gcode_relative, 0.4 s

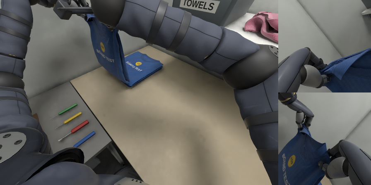R 513 274 347, 49 27 -83, 72 40 56, 0, tips 22 47 121, 21 63 128, 3 46 126, -13 47 122, -27 49 109. L 619 462 349, 54 -16 -83, -79 23 -56, 3, tips 15 -33 126, 21 -52 126, 1 -50 127, -13 -48 122, -28 -49 109. Base. Head 20 49. Camera 124 27 493, 62 23 -75, 34 -94 0

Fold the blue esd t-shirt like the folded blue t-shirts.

T1 G91 G1 X14.9 Y-2.9 Z-31.1 A-0.1 B0.0 C-1.8 S0.0
T2 G91 G1 X23.1 Y-5.6 Z-30.8 A0.0 B0.0 C0.5 S0.0
